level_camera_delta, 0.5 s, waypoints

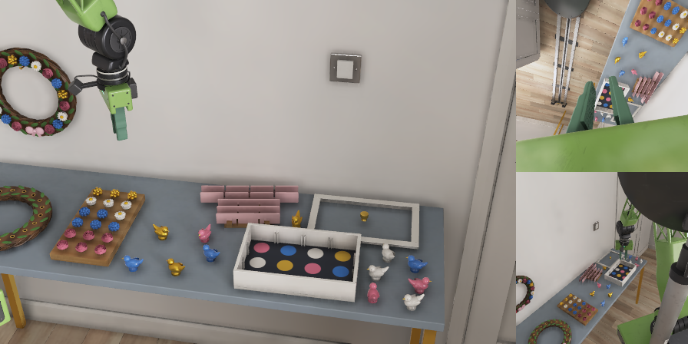R -317 833 1380, -1 100 -1, -38 1 92, 24. Base. Camera 1339, -1 56 83, 100 2 0

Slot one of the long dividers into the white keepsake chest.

R591600643501526499500 B500500500
